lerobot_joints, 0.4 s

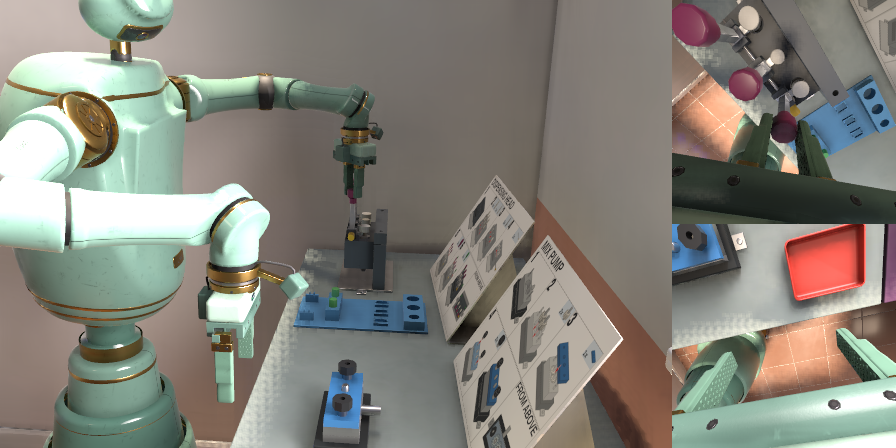R joints 37 85 -41 116 113 -101 60, 367 -436 955, 0 0 -100, 0 -100 0, 110. L joints 97 62 -92 101 125 -108 114, 474 346 1015, 0 0 -100, 65 -76 0, 26. Torso joints 349. Base. Camera 562 -1246 1404, -8 96 -28, 100 9 2
{"right_j1.pos": 37.3, "right_j2.pos": 84.7, "right_j3.pos": -40.5, "right_j4.pos": 115.9, "right_j5.pos": 112.7, "right_j6.pos": -100.6, "right_j7.pos": 60.4, "right_grip.pos": 100, "left_j1.pos": 96.8, "left_j2.pos": 62.2, "left_j3.pos": -91.5, "left_j4.pos": 100.9, "left_j5.pos": 124.7, "left_j6.pos": -108.1, "left_j7.pos": 113.6, "left_grip.pos": 24, "t1.pos": 349.3, "forward.pos": 0.0, "left.pos": 0.0, "turn_left.pos": 0.0}

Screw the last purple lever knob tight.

{"right_j1.pos": 37.3, "right_j2.pos": 84.7, "right_j3.pos": -40.5, "right_j4.pos": 115.8, "right_j5.pos": 112.7, "right_j6.pos": -100.7, "right_j7.pos": 60.4, "right_grip.pos": 100, "left_j1.pos": 92.7, "left_j2.pos": 62.3, "left_j3.pos": -86.2, "left_j4.pos": 101.0, "left_j5.pos": 124.3, "left_j6.pos": -110.3, "left_j7.pos": 79.9, "left_grip.pos": 0, "t1.pos": 349.2, "forward.pos": 0.0, "left.pos": 0.1, "turn_left.pos": 0.0}
